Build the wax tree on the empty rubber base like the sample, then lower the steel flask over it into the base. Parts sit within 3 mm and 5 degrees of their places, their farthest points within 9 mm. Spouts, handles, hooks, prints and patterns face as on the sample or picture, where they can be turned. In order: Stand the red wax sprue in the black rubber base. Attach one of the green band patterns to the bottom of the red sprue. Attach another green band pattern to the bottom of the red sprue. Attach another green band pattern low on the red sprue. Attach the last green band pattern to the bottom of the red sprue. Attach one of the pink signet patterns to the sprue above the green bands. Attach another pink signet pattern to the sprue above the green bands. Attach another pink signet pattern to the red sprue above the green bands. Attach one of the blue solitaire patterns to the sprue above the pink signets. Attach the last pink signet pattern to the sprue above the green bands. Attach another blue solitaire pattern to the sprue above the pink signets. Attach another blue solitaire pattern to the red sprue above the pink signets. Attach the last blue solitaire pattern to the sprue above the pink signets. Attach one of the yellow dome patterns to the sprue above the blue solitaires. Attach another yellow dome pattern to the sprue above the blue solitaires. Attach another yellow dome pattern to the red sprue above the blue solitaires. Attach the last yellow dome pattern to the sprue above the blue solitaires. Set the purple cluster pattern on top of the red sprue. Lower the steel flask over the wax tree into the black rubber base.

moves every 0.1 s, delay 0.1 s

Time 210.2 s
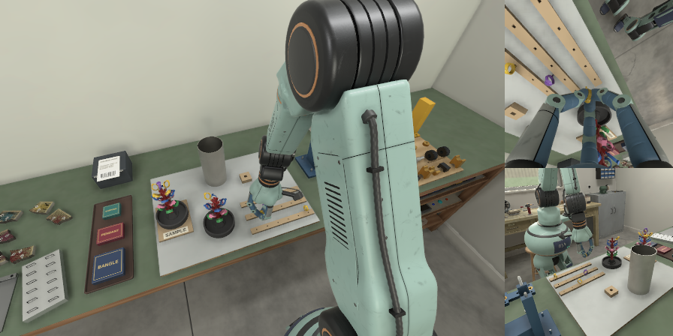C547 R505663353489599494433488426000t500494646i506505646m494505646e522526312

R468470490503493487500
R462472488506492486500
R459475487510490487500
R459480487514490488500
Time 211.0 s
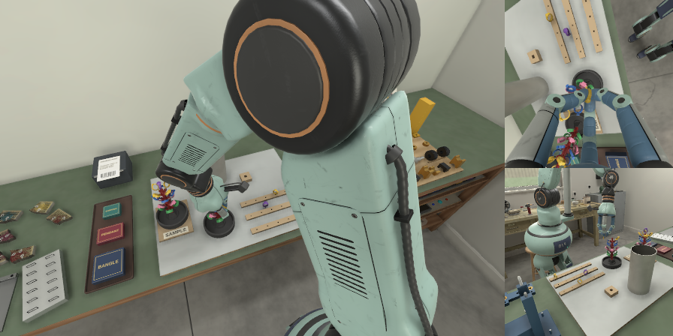C547 R474642344520594528457534417000t500494646i506505646m494505646e509519291

R481498496518493498500
R484501499517494499500
R489504502514495500500
R493506504510497500500
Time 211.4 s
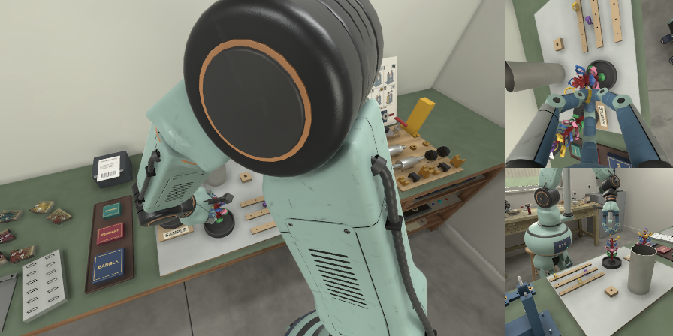C547 R467641343518584551465554423000t500494646i506505646m494505646e504520287

R497505503505498500500
hold
hold
hold
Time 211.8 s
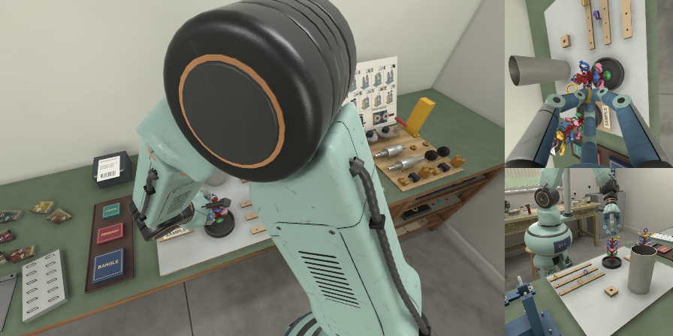C547 R465643344516579559467560427000t500494646i506505646m494505646e500521287

R501501503
R502503506500501501500
R502505506
R502505504
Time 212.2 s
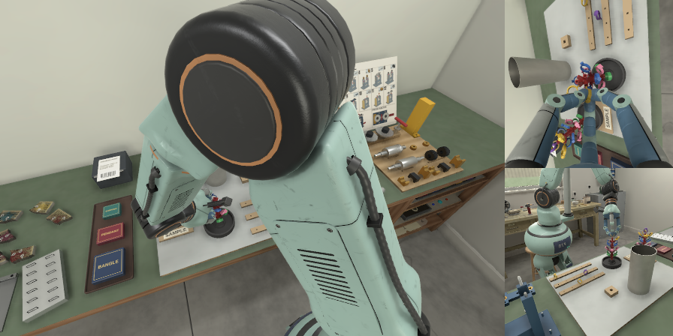C547 R465644346516579559466560428000t500494646i506505646m494505646e500522288

R501505503500501500500
R500504503500503500500
R500506503500504500500
R500507503500505500500
